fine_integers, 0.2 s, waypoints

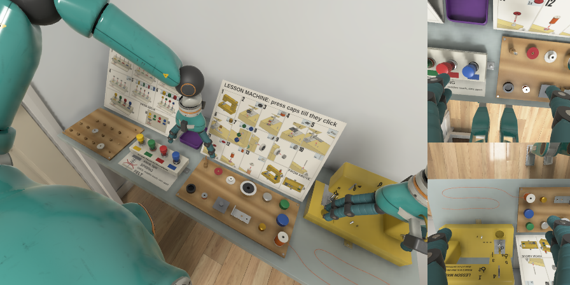R 355 -466 245, 0 0 -100, 0 100 0, 126, tips 0 -75 146, 12 74 147, -12 74 147. L 439 0 150, 0 0 -100, 0 -100 0, 126, tips 0 75 145, 12 -74 147, -12 -74 147. Base. Camera 78 -226 656, 61 25 -75, 44 -90 6
35528,-46626,24506,14,31410,-9,12610,0,-7487,14559,1152,7362,14675,-1151,7362,14675,43915,-3,14997,31402,13,6,12610,0,7514,14544,1152,-7408,14653,-1151,-7408,14653,0,0,0

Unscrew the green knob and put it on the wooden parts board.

35527,-46653,24490,20,31413,-4,12610,0,-7487,14560,1151,7360,14675,-1151,7360,14675,43906,734,14997,31376,-1288,4,12475,0,6914,14544,1152,-6808,14653,-1151,-6808,14653,13,-28,-1
